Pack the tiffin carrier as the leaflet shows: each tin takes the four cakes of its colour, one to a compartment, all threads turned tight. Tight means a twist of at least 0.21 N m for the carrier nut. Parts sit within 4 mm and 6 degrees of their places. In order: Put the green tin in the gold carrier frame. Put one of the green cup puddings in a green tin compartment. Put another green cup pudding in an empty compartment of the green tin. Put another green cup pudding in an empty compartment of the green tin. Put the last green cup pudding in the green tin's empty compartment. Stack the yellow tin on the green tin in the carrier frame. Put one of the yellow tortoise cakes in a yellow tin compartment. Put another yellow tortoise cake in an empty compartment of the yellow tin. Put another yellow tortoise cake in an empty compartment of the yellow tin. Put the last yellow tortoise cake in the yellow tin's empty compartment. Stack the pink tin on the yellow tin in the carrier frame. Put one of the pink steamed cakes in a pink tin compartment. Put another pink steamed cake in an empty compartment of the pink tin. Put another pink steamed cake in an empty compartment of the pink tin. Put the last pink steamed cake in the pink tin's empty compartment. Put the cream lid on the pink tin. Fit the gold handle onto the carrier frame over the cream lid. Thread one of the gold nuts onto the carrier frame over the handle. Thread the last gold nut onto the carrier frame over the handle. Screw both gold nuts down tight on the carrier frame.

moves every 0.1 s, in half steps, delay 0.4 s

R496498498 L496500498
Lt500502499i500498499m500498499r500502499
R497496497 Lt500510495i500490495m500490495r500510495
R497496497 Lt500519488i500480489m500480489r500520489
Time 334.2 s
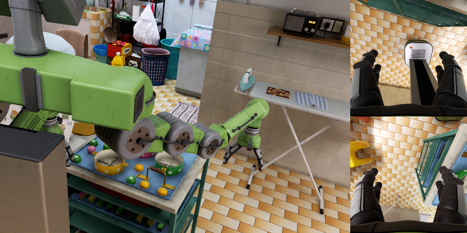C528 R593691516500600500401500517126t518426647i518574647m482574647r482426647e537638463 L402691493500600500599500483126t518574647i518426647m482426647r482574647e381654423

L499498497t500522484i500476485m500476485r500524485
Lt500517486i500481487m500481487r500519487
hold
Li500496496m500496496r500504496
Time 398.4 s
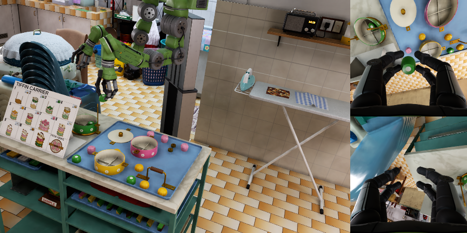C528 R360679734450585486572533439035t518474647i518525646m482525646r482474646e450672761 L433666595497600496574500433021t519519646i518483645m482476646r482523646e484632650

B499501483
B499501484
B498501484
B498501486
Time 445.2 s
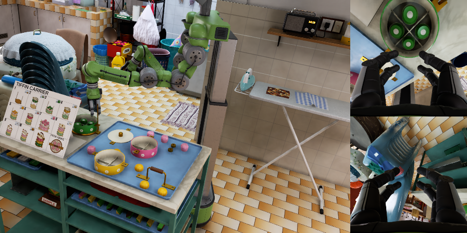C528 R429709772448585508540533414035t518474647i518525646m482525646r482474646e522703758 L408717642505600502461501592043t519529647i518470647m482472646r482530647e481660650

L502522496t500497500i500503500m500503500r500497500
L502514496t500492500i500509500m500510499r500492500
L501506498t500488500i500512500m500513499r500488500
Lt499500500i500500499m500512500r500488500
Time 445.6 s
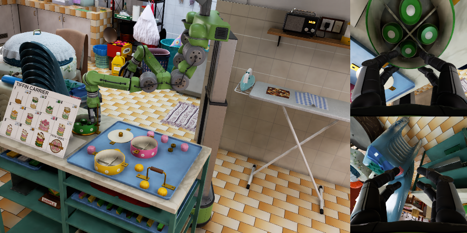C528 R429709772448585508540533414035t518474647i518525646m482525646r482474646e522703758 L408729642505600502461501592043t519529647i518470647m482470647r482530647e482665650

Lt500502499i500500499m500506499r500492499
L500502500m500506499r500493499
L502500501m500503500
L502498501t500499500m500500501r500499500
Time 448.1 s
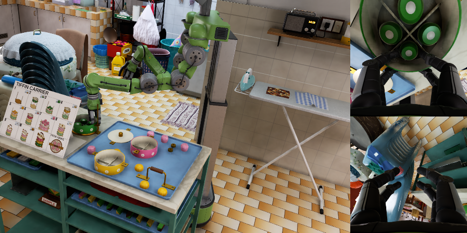C528 R429709772448585508540533414035t518474647i518525646m482525646r482474646e522703758 L408730642504600502461500592041t518530646i518473646m482473646r482527646e482666650

Lr500499500
Lt500501500i500499500m500499500r500501500
L504490502t500507500i500493500m500493500r500506500
L504474502t500512500i500488500m500486500r500512500
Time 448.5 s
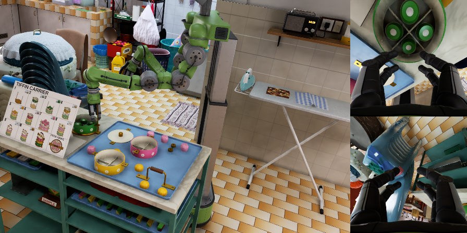C528 R429709772448585508540533414035t518474647i518525646m482525646r482474646e522703758 L408722642504600502461500592046t518531646i518469647m482470647r482532647e483663650

L502446501t500516500i500484500m500483500r500516500
L503418499t500517500i500482500m500481500r500518500
L501392498t500517500i500482500m500477499r500518500
L502378495500498500500t500518500i500482499m500474497r500518499
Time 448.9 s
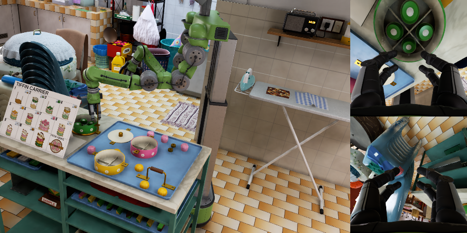C528 R429709772448585508540533414035t518474647i518525646m482525646r482474646e522703758 L408721642504600502461500592054t518535647i518466647m482466647r482535647e482663650

L505380474500478500500t500517500i500482499m500477497r500518499
L510392448501452498500t500516499i500482498m500485498r500518498
L516414420501428498500t500514496i500482495m500489496r500517495
L522436400498412499500t500514493i500483491m500489493r500516492
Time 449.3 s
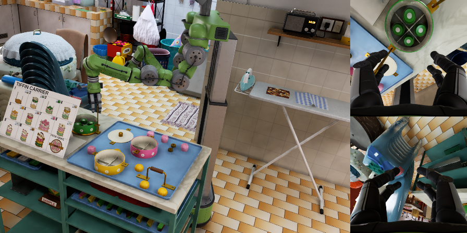C528 R429709772448585508540533414035t518474647i518525646m482525646r482474646e522703758 L408702642504600502461500592097t518557647i518444648m482441647r482556647e482655650

L525446393498402499500t500513492
L527442394498400499500
L531446396498402499500t500503497r500503498
L534456399498402499500
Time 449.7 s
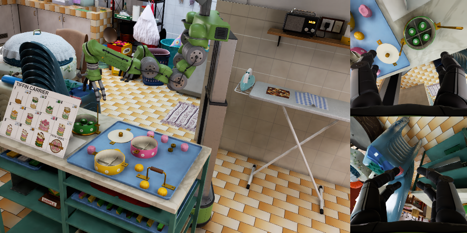C528 R429709772448585508540533414035t518474647i518525646m482525646r482474646e522703758 L411682630502600503428499569126t518578644i518421644m482420643r482579644e481642645

L537478402498404499500t500499500
L541498402498404499500
L545528408498404499500e518524460
Re496500500 L547558414496408498500e522544466
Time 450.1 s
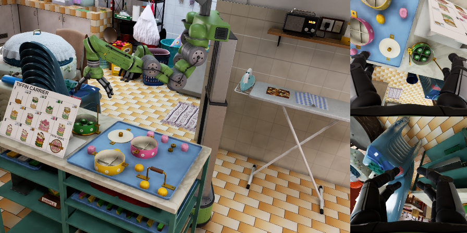C528 R429709772448585508540533414035t518474647i518525646m482525646r482474646e522703758 L416671607500600503400500502126t518589637i518412638m482412638r482587638e483636634

L547582423496416498500e524554471
Re496500500 L545592428498422499500e525558474
Re497498501 L545596432498426499500e522564475
Re500496500 L546596435498426499500e520570474
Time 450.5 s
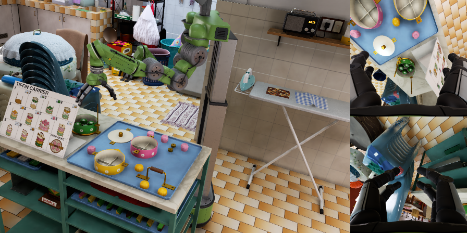C528 R429709772448585508540533414035t518474647i518525646m482525646r482474646e522703758 L425673586499600502423500436126t518588637i518412638m482412638r482588638e486636625

Re500496500 L547598438498426499500e520572474
L547596438498428499500
L543584447498438499500
L536568457497448501500
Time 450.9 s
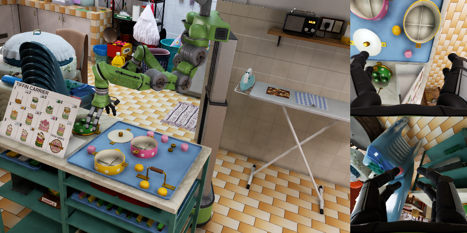C528 R429709772448585508540533414035t518474647i518525646m482525646r482474646e522703759 L434693570500600501471501404126t518588637i518412638m482412638r482588638e491648618

L526548470497462501500
L517534481500476500500
L511518490500486500500
L506508496
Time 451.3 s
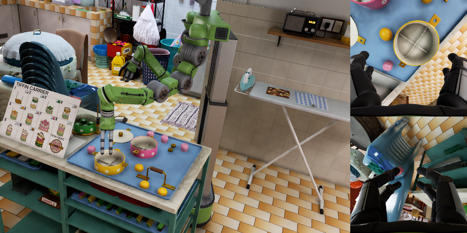C528 R429709772448585508540533414035t518474647i518525646m482525646r482474646e522703758 L443713558500600501520501402126t518588637i518412638m482412638r482588638e496661613

L504502500497498501500
hold
hold
hold
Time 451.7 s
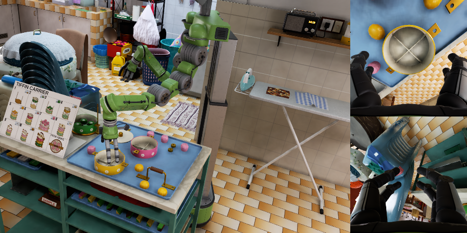C528 R429709772448585508540533414035t518474647i518525646m482525646r482474646e522703758 L446720554500600501536501407126t518588637i518412638m482412638r482588638e497665610

hold
hold
hold
L501498503
L500496504
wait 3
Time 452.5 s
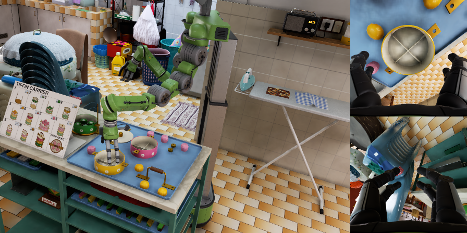C528 R429709772448585508540533414035t518474647i518525646m482525646r482474646e522703758 L447720553500600500536500407126t518588637i518412638m482412638r482588638e498666611

L502508501
L501520503
L503536503
L503544503
L503538503500498500500
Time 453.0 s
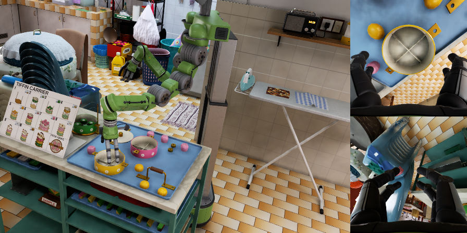C528 R429709772448585508540533414035t518474647i518525646m482525646r482474646e522703758 L446720554500600500536500407126t518588637i518412638m482412638r482588638e498666611

L503526503t500498501i500502501m500502501r500497502
L503514503499500502500t500493505i500507505m500507505r500491505
L503508503t500490507i500511507m500510507r500488507
Lt500490507i500510507m500510507r500489507
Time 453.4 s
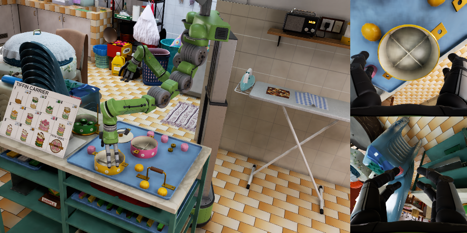C528 R429709772448585508540533414035t518474647i518525646m482525646r482474646e522703758 L446727554500600500536500407126t518588637i518412638m482412638r482588638e498669611

Lt500491504i500511505m500511505r500491504
Lt500492502i500511503m500513503r500503498
Lt500501499i500505502m500505502r500495502
Lt500495502i500512505m500512505r500484506
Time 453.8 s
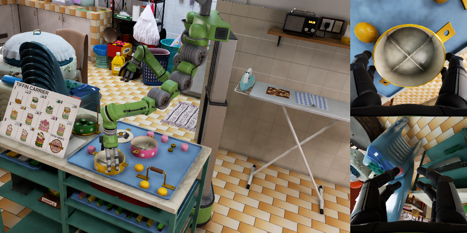C528 R429709772448585508540533414035t518474647i518525646m482525646r482474646e522703758 L447732554500600500537500407126t518582642i518418642m482418642r482581642e498670611

Lt500487504i500520506m500519506r500472508
Lt500485504i500522506m500522506
Lt500487504i500522506m500522506
L502496501i500522506
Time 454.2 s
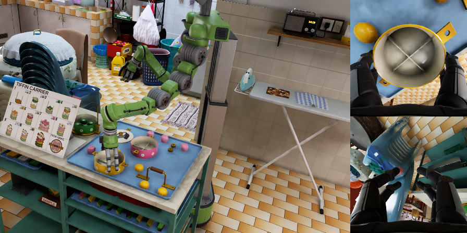C528 R429709772448585508540533414035t518474647i518525646m482525646r482474646e522703758 L446732554500600500537500407126t518577644i518425645m482426645r482579643e498670611

L501484503
L501468503
L498438505
L493412512
L479394523
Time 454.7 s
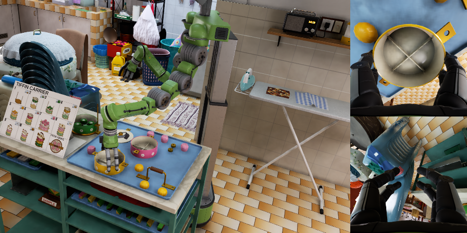C528 R429709772448585508540533414035t518474647i518525646m482525646r482474646e522703758 L447732554500600500537500407126t519576645i518425645m482426646r482575645e498670611

L466388533
L456386540
L455388543
L455388543
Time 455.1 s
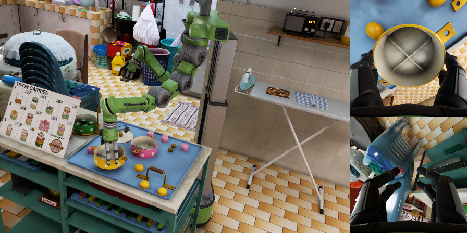C528 R429709772448585509540533414035t518474647i518525646m482525646r482474646e522703758 L445720555499600500537500407126t519576645i518425645m482426646r482575645e498667612

Re498500499 L456386544t499486505i500521506m500521506e468402512
Re498500499 L457386547e469392515
L456388550
L452394553500498500500
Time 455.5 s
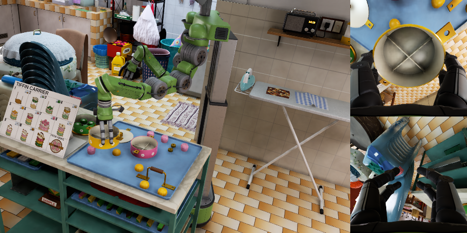C528 R429709772448585509540533414035t518474647i518525646m482525646r482474646e522703758 L437698562499600500537500407126t519576645i518425645m482426646r482575645e492655613

L447404560
L441432574
L434462589502500501500
L432482599
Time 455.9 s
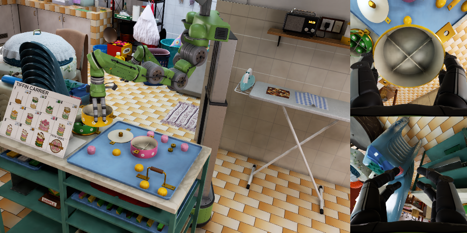C528 R429709772448585509540533414035t518474647i518525646m482525646r482474646e522703758 L427675572500600500537500407126t518576645i518425645m482426646r482575645e486636616

L433492606
L439496609499498502500
L444498611
L448502613
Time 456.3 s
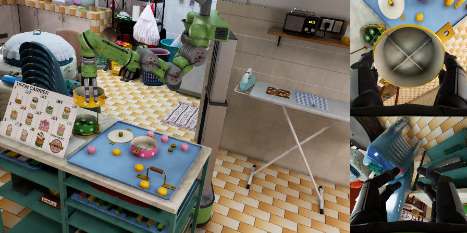C528 R429709772448585509540533414035t518474647i518525646m482525646r482474646e522703758 L414661586500600500538500407126t518576645i518425645m482426646r482575645e478623622

L453514611502500501500m500520506r500475507e468506552
L463542593e478524545
L474568574e486546536
Re493502501 L485578548e493554525
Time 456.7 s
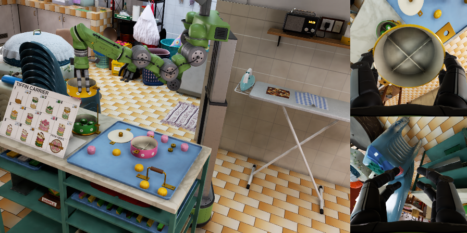C528 R429709772448585509540533414035t518474647i518525646m482525646r482474646e522703758 L400660609500600500539500408126t518576645i518425645m482426646r482575645e469623633

Re496496500 L490566528501500503500e497548516
L497548516e500536509
L500532509
L502516505
